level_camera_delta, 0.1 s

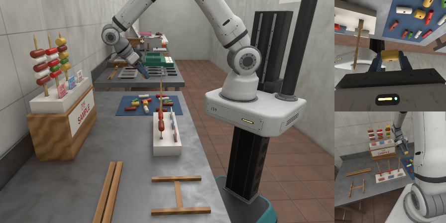R -97 239 985, 57 78 27, -43 0 90, 41. Base. Camera 451, 1 39 92, 100 -1 0

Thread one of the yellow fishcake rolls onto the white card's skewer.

R517479464500519500492 B500500500
